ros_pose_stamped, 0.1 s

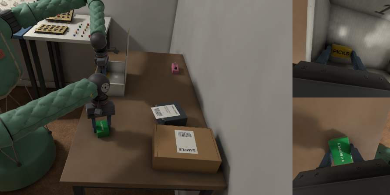R 719 -413 19, 5 -16 -99, -95 -30 0, 49. L 687 28 19, 18 0 -98, -2 -100 0, 59. Base. Camera 830 -1079 704, 8 79 -60, 100 -3 9
right_pose: {position: {x: 0.7186, y: -0.4129, z: 0.0187}, orientation: {x: 0.803, y: -0.590, z: 0.069, w: 0.051}}
right_gripper: {position: 0.0493}
left_pose: {position: {x: 0.6873, y: 0.0285, z: 0.0194}, orientation: {x: 0.996, y: -0.009, z: 0.089, w: 0.000}}
left_gripper: {position: 0.0593}
base: {forward: 0.0000, left: 0.0000, turn_left: 0.000}

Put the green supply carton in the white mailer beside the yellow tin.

right_pose: {position: {x: 0.7196, y: -0.4128, z: 0.0508}, orientation: {x: 0.803, y: -0.589, z: 0.068, w: 0.052}}
right_gripper: {position: 0.0462}
left_pose: {position: {x: 0.6877, y: 0.0278, z: 0.0191}, orientation: {x: 0.996, y: -0.009, z: 0.089, w: 0.000}}
left_gripper: {position: 0.0723}
